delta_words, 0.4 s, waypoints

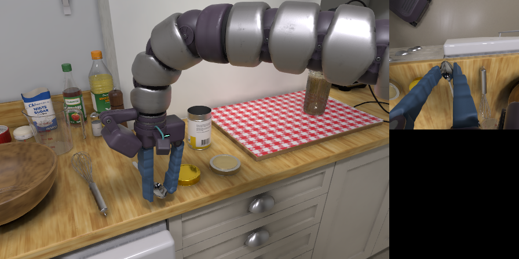R -108 442 533, -8 100 -2, -85 -8 -52, 38. Camera 493, -1 46 89, 100 1 0

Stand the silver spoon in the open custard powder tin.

R right 100 up 2 away 54 tipaway 4 ccw 17 tipleft 3 close 10
